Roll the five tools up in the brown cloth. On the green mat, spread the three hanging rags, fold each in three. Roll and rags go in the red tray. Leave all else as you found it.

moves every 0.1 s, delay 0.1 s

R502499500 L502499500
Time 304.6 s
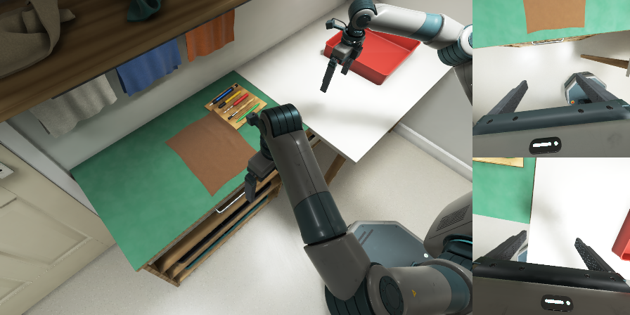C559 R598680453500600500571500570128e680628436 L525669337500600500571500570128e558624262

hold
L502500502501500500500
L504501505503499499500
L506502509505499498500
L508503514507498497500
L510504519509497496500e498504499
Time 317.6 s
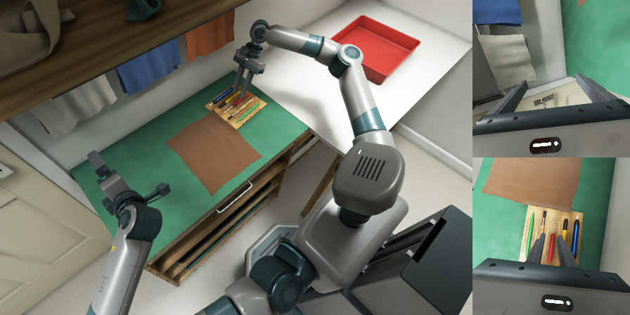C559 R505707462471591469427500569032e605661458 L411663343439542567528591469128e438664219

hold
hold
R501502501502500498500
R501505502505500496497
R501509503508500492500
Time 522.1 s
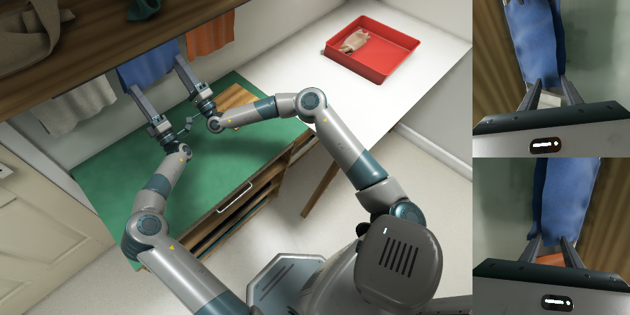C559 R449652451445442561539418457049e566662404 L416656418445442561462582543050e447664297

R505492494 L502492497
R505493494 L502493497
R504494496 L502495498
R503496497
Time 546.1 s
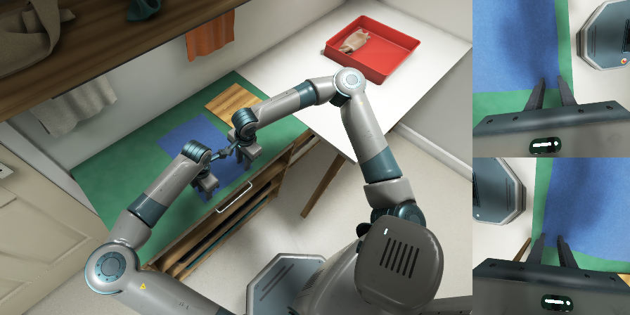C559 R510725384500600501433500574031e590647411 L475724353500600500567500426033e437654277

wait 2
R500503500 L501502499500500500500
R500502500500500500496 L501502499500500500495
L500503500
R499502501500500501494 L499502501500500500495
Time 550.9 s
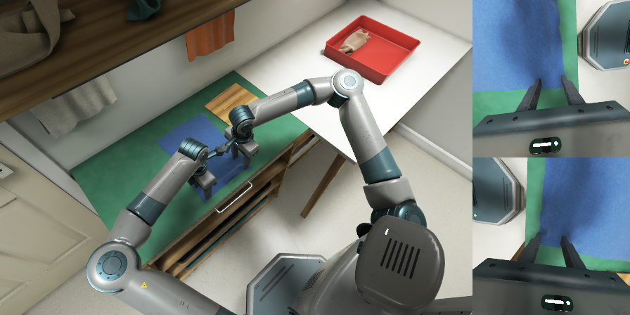C559 R507725387500600501433499574052e588649411 L472724356500600500567500426053e437655278

R500504500500500500495 L500504499500500501494
R500503500 L500503499
hold
hold
R500503501501500501494 L499503500500500500494
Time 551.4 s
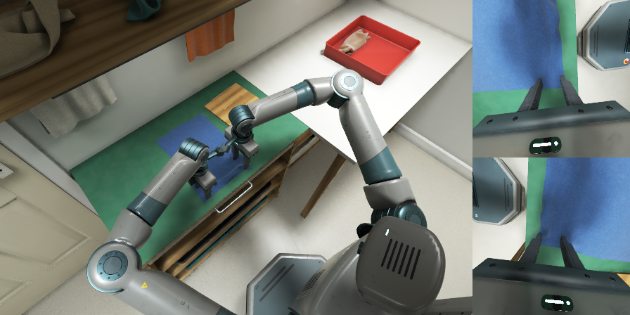C559 R507725387500600500433500574047e588649411 L472724355500600500567500426047e437655278

hold
R500504501501500501494 L499503501500500500494
R499503501
R499503501501500500494 L499503500500500501495
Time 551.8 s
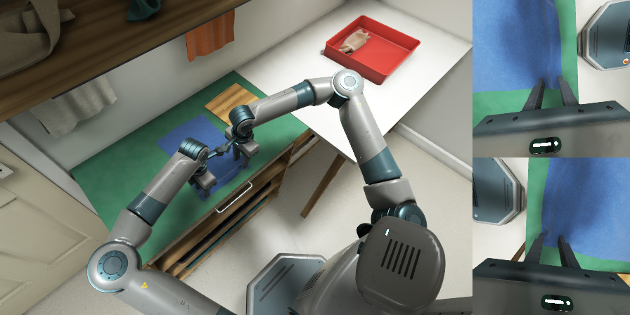C559 R507725387500600500433500574037e588649411 L472724355500600500567500426036e437655278

hold
R499504501501500500494 L499504500500500500493
hold
R499503502501500501494 L499503501500500500494
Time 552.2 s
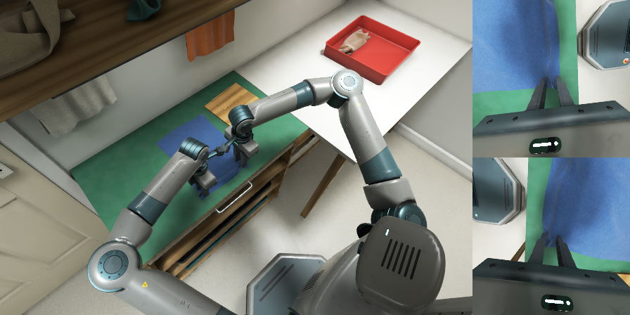C559 R507725387500600500433500574026e588649411 L472724355500600500567500426026e437655279

hold
hold
hold
R499504501501500501494 L499503500501499500495
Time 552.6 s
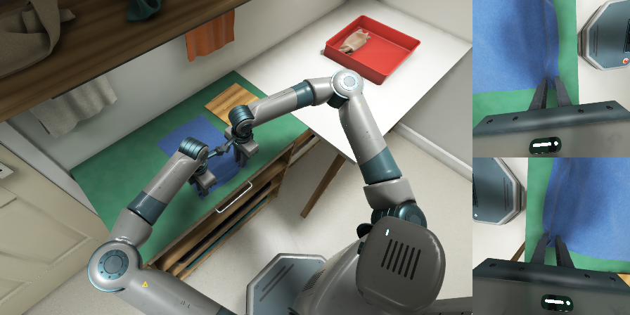C559 R507725387500600501432500574021e588649411 L472724356500600499567500426020e437655279

hold
R499503501
hold
R499503501500500500492 L499504500500500500492
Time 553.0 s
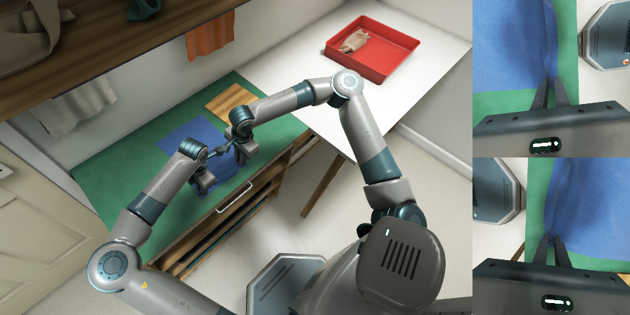C559 R507725387500600501432499574016e588649411 L472724356500600500568500426016e437655278

R500503501500500500492 L499503500500500501492
R500504501500500500495
hold
L500503500500500500500
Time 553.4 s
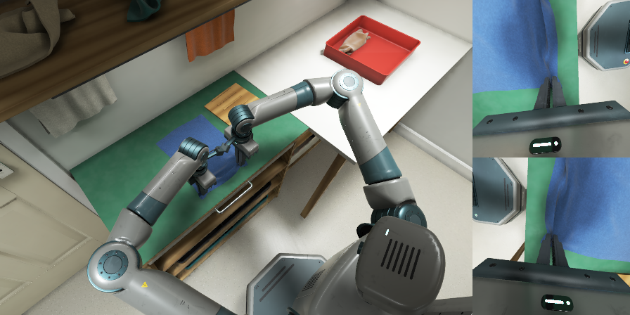C559 R507725387500600500432500574006e588649411 L472724356499600500568500426007e437655279

R500503501
hold
L499504500
R500504501
L499503500
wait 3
R500503501
hold
R500504501
hold
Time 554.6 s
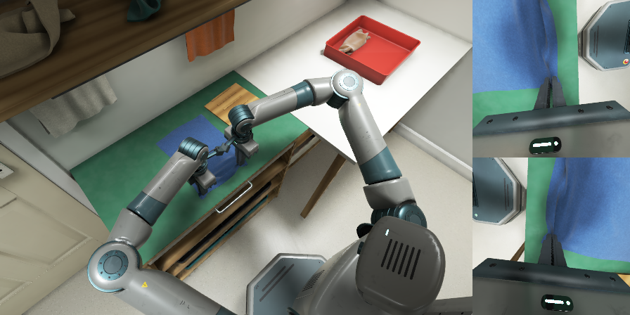C559 R507725387500600500432500574002e588649411 L472724356500600500568500426007e437655279

hold
hold
hold
hold
R500503501 L500504500
hold
R500504501 L500503500
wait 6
R500503501
hold
R500504501
hold
hold
hold
hold
R500503501
hold
R500504501
hold
hold
hold
hold
L499504500
hold
L499503500
R500503501
hold
R500504501
hold
hold
hold
hold
L500500500
hold
L500500500500500500495
hold
hold
hold
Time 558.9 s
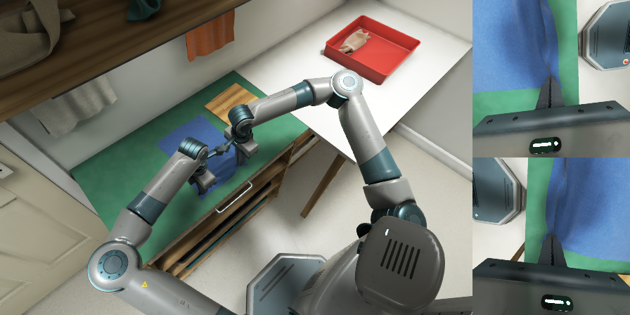C559 R507725387500600500432500574002e588649411 L472724356500600500568500426003e437655279

hold
hold
L500500500500500500515
hold
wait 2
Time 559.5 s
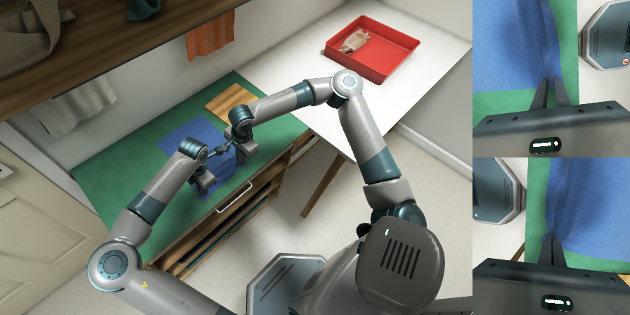C559 R507725387500600500432500574002e588649411 L472724356500600500568500426018e437655279

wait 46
L501500499500500500491
L500500499500500500491
L500500499500500500495
hold
hold
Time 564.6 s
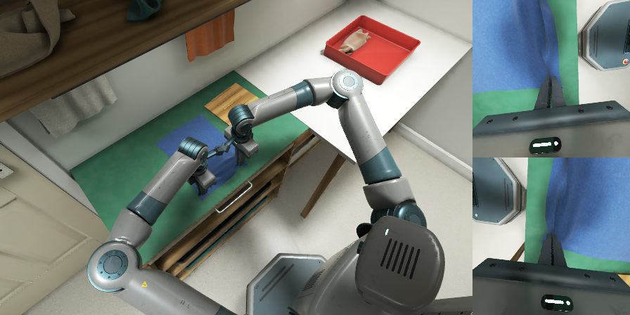C559 R507725387500600500432500574002e588649411 L472724356500600500568500426003e437655279

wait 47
R500501501 L500499500
R500498502501501501500 L500497500
R499493502 L500492500
R500487501 L500487500501501501500
R500483500 L500483500
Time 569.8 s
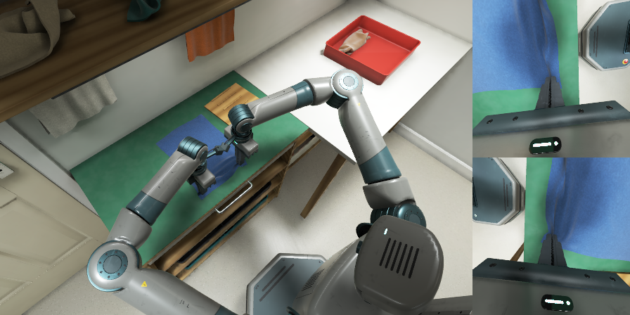C559 R507724387499600501433499574002e588649411 L472724356500600499568500427003e437655278

R500481500 L500483500
R498481502 L499482501
R496480504501500500500 L497481504
R493477509502501501500 L493477508502500502500
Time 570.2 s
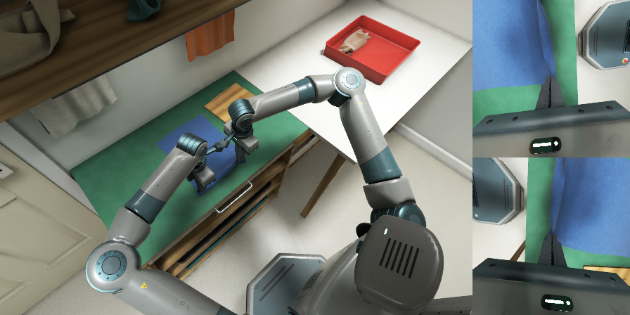C559 R506718388499600501433499574002e589646410 L472718356499600500567501426003e438652278

R491474512504500503500e498487494 L490474512503500503500
R488472515504500504500 L488471515504500504500
R487471516505500504500 L487471517505500504500e508485504
R486471518505500504500 L486471517505500504500
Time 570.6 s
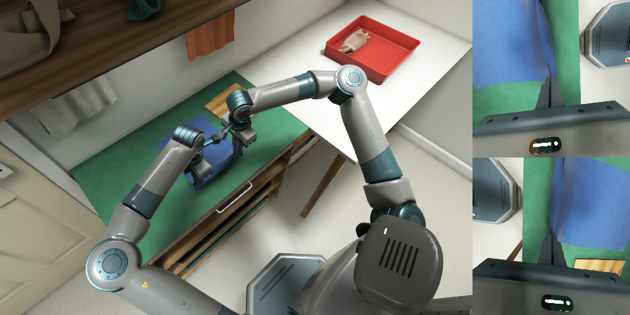C559 R503710392497600504433495574002e588642408 L468710360497600503567504426003e440648279

R485471518505500504500 L485472517505500504500
R485472518505500504500 L485472518505500505500
R484472518505500505500 L485473519505500505500
R484474520506500505500 L484475520505500505500
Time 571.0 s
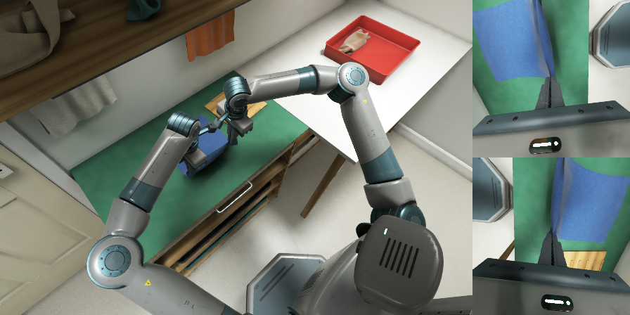C559 R498700398492599509433488574002e587639406 L463700366492599509567512426003e442643280

R482477522506500505500e493493494 L482477522506500505500
R481481524507500506500e492494494 L479480523506500506500
R479483525507500507500e492496495 L478483525507500507500
R478485526508500507500e492498496 L478486526507500507500
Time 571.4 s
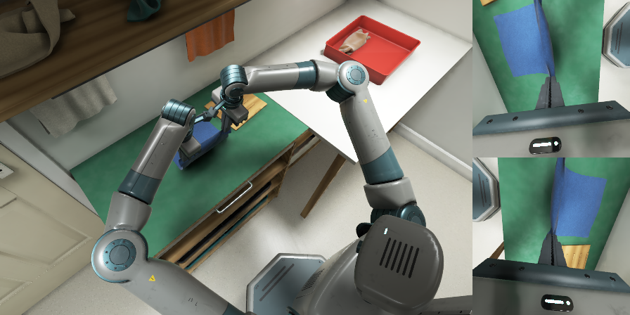C559 R492692406487598515434480573002e585636404 L457692374487598515566520427003e445640283

R477487527508500507500e490501497 L478487527508500507500
R477489527508500507500e489502497 L477489527508500507500
R477491528508500507500e490503497 L476490527508500507500
R477493528508500507500 L476494528508500508500
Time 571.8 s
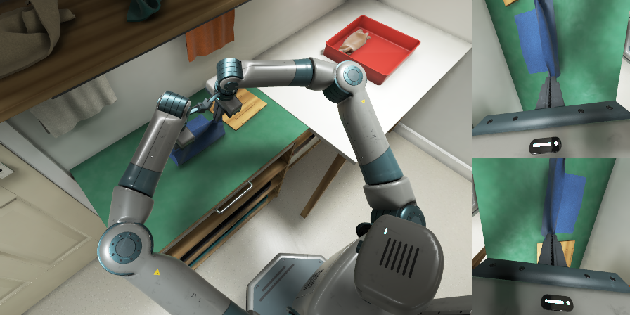C559 R484688415479595523436469570002e582635402 L449688383479595523564531429003e448639286

R477496528509500508500 L477497528509500508500
R478501526509500508500 L479502526508500508500e502508508
R480505523508500507500 L481505523508500507500e500508506
R483509521508500507500 L483509520508500507500e499509505
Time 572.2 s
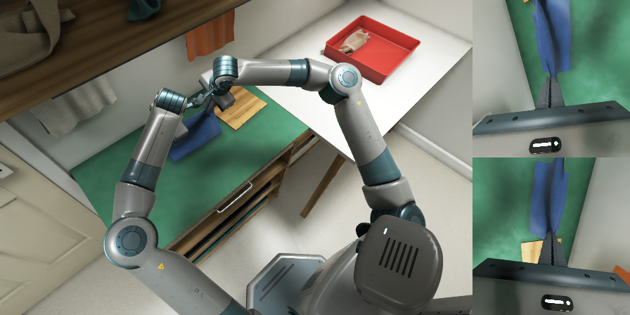C559 R476687425471590532439457567002e580636402 L441687393471591531561542433003e449641289

R484512519507500507500 L483512519508500506500
R485514518507500507500 L484514518507500506500
R485515518507500506500 L485515517507500506500
R486516517507500506500 L486516517507500506500
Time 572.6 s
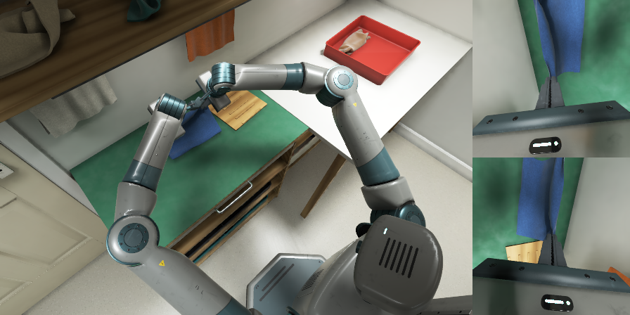C559 R470691432465585539443447563002e578640403 L435691400465585539557552437003e448644290

R486516517507500506500 L486516517507500506500
R486516516507500507500 L486516517507500506500
R486516517507500506500e494514503 L486516516507500506500
R486515517507500506500e493513502 L486516516507500507500
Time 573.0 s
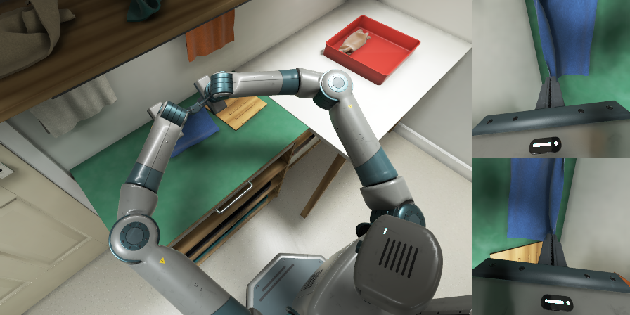C559 R464697438459579546447439559002e577645405 L430697407459579545553561441003e447649292

R486515516507500506500 L486515516507501506500
R488513513506500506500 L489513514506501505500
R491510510505500504500 L491509510505500504500
R495505506 L495505505
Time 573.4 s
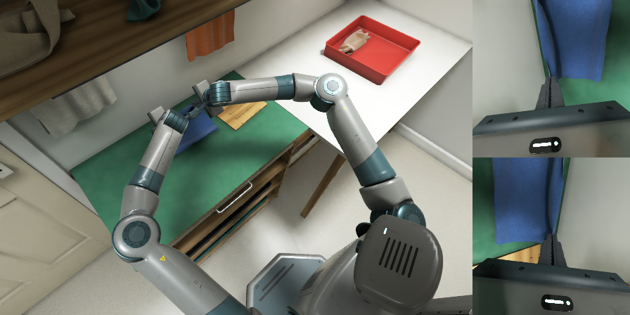C559 R459703444454572552452431554002e576649406 L425703412454573551549569446003e446654293

L498501502
hold
R501498499500500501500
hold
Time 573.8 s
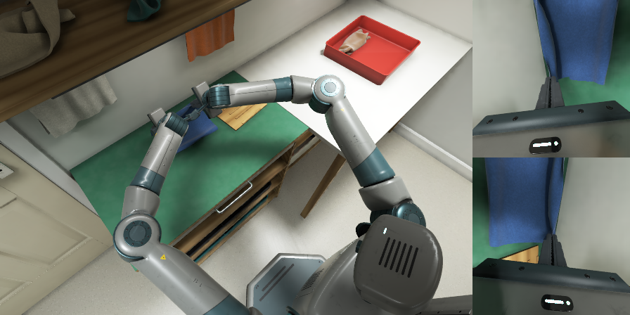C559 R458704446453570553453429552002e575651406 L423704414452570553547571448003e446655294

hold
hold
R502500497 L502500498
R504501495 L503502496501500501500
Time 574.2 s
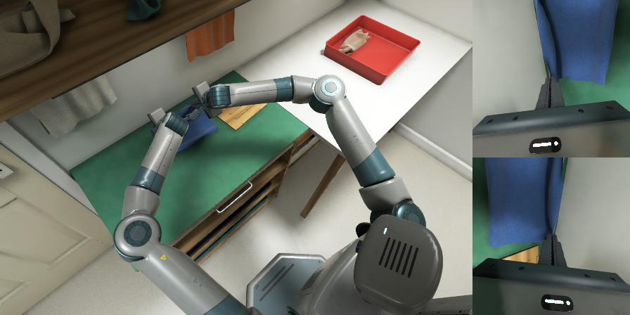C559 R458704446452570553453429552002e575651406 L423704414452570553547571448003e446655294

R507503493501500501500 L504504494
R509504490 L505505492501500501500e497501496
R510506489501499501500 L506506492501500501500e497501496
R511507489501499501500 L507507492502500502500e496503496
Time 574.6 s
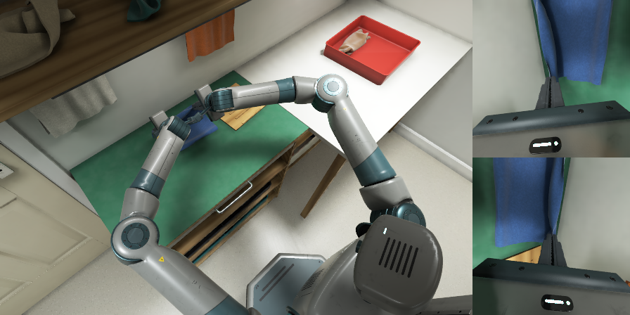C559 R460706443452569554454428552002e577651407 L424706412452569553547572449003e445655292

R511508489502499501500 L506508492e496504496
R510509489502500501500 L506509492
R509509490 L505508492501500501500
R509509491501500501500 L506509492501500501500
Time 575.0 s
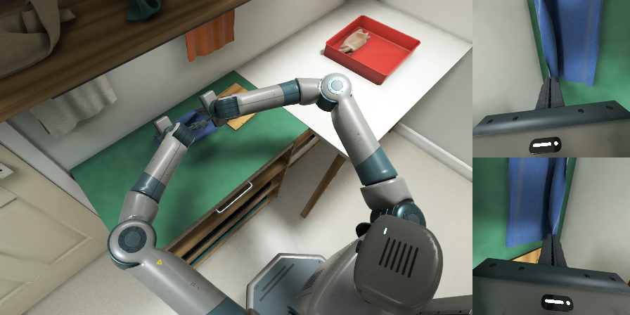C559 R464709440450568554454426550002e581651409 L427709410450568554545574450003e444656290

R509510491501500501500 L506510492501500501500
R509511491501500501500 L506510492501500501500
R508510491501500501500e503503502 L505510493501500501500
R508509491501500501500 L504509493501500501500
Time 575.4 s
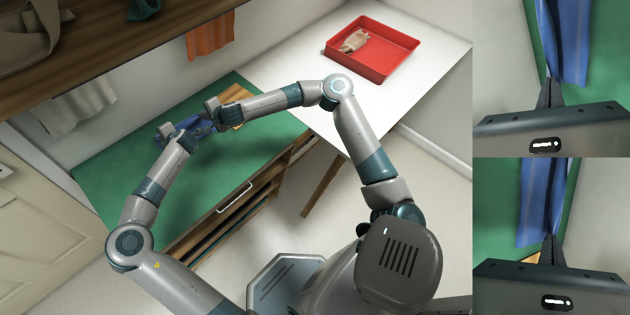C559 R466713437449566555455425549002e584653410 L429713408450566556544575451003e442657288

R507508492501500501500 L504509493501500501500
R507508494 L504508494
R506508494501500501500 L504508495501500501500
R505508495 L504507495
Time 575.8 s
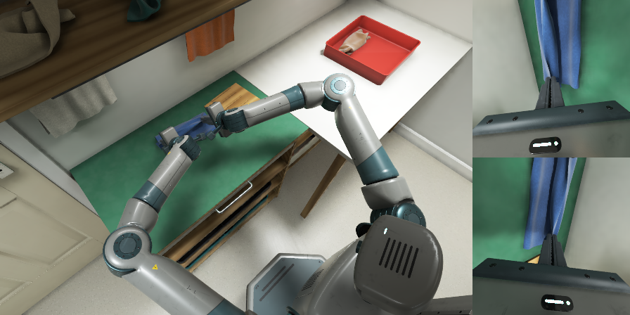C559 R468716434449565556456424548002e585654411 L430716406449565556544576452003e441659287

R505507495 L503506495
R504505496501501500500 L502504496500499501500
hold
hold
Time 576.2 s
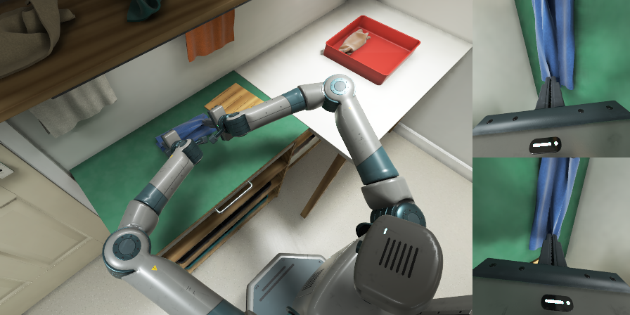C559 R470718433448564556457424548002e586655412 L431718405449564557543576452003e440660286

hold
hold
R501499500498500498500 L500499499498500498500
R501500500495500495500 L500500499495500495500
R501501500491500491500 L500501499490500492500
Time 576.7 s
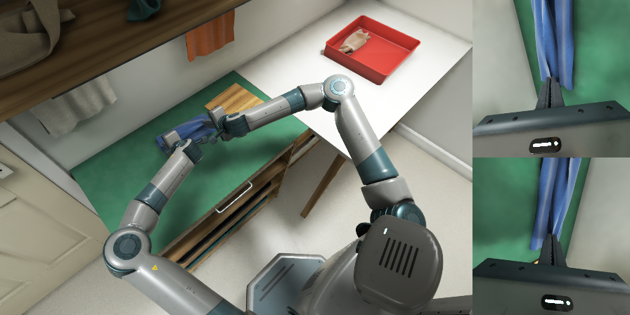C559 R470719433449566556456425549002e586655412 L431719405449566556544575451003e440660287

R501502500487501488500 L501502498487500489500
R501502500485501486500 L502502498485500487500
R501502499485500486500 L502502497485500486500e514497520
R501502498484500486500 L502502497484500486500
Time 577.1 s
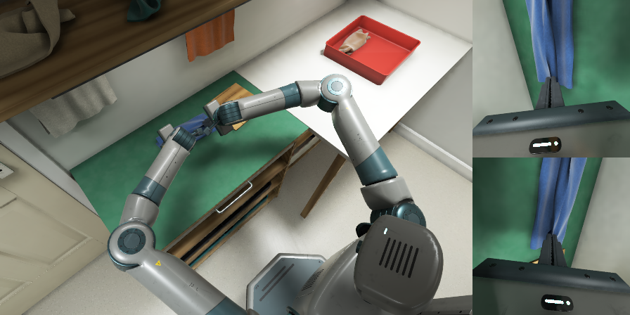C559 R470720433459580545447439559002e582653410 L431720404459579545553561441003e443659290

R502502498484500486510 L502502497484499486508
R502502497485500486508 L504502496485500486500
R503500495486500488517e471504488 L506501496487500487518
R504499492489500490500 L507499494490500490500
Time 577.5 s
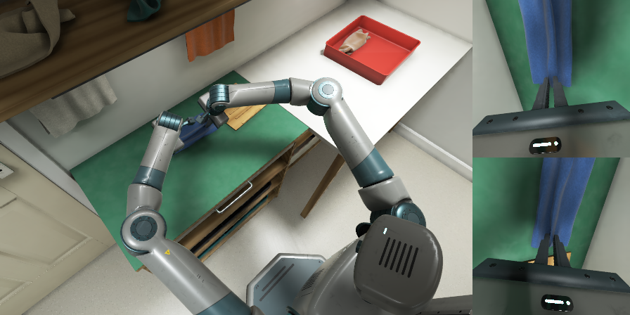C559 R470721433474592529438461568013e574654407 L432721404473592529562539432025e448659297

R506497491492500493519 L508498493492500493518
R506497491494500495500 L508497492494500495500
R507496492495500496509 L507496492495500496510
R506492493496500496500 L506492492495500496500
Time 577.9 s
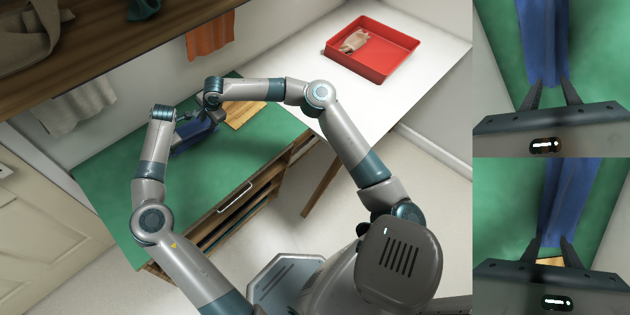C559 R472721431482596520435473571056e569654404 L434721401482596520565527429057e452660302

R506488493496500495503 L506488493495500496500
R505484494495500495500 L506483494495500495500
R504482494495500495500 L505481495495500495503
R503483496496500496500 L504483496496500496500
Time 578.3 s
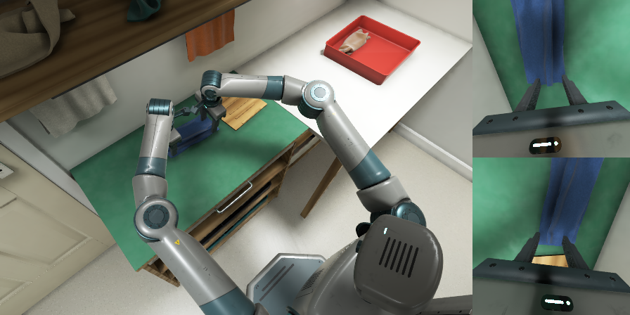C559 R474717429487598514434481573059e567653403 L436717399487598514566519427060e455659305

R503485496497500497500 L503486497497500497500
L502491497
hold
hold
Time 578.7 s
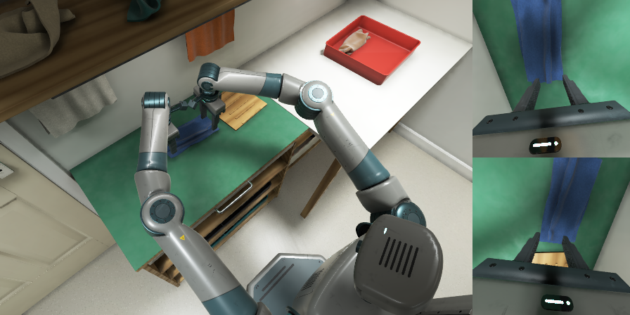C559 R475713428490599511433486573059e564652401 L437713399491599511567514427060e458657308

hold
hold
R501499498 L501499497 B501500500
R503499496 L503499496 B503500500
R505499494 L505499494 B506500500
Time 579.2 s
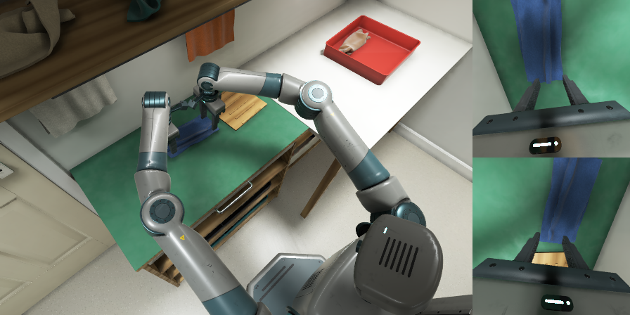C559 R475712428490599511433486573059e564652401 L437712399491599511567514427060e458657308

R507499492 L507500492 B509500500
R509499491 L508500490 B511500500
R511499489e510496504 L510499488e491496490 B512500500
R512499487 L512498486 B513500500
